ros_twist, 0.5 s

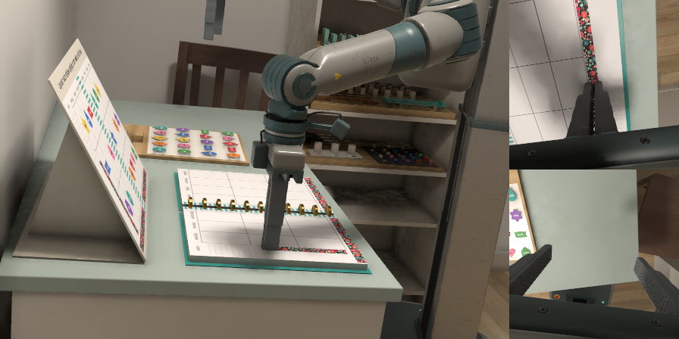R 624 -17 232, 0 0 -100, 0 -100 0, 128. L 357 886 26, 0 0 -100, -25 97 0, 3. Base. Camera 300 2033 478, 8 -96 -28, -99 -12 11

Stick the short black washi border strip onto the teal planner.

right_twist: {linear: {x: 0.001, y: 0.002, z: -0.001}, angular: {x: 0.00, y: 0.00, z: 0.00}}
right_gripper: {position: 0.128}
left_twist: {linear: {x: 0.029, y: -0.064, z: 0.062}, angular: {x: 0.00, y: 0.00, z: -0.37}}
left_gripper: {position: 0.007}
cmd_vel: {linear: {x: 0.000, y: 0.000}, angular: {z: 0.000}}
